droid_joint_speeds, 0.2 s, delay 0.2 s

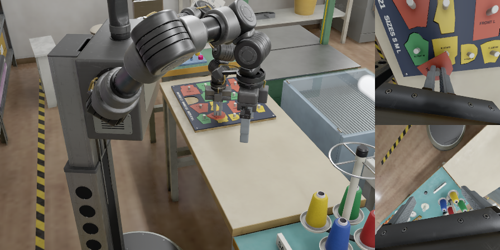R joints 147 37 -124 115 -76 41 167, 439 -295 434, 0 0 -100, 13 99 0, 110. L joints 83 64 -110 128 -70 -18 62, 347 383 66, 0 0 -100, 100 1 0, 11. Torso joints 781. Base. Camera 384 -1244 1033, -9 84 -54, 100 10 -1

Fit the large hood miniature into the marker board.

[0.00, 0.00, 0.00, 0.00, 0.00, 0.00, 0.00, 0.00, -0.06, 0.45, 0.02, 0.01, 0.07, -0.04, 0.28, 1.00, 0.000, 0.000, 0.000, 0.00]
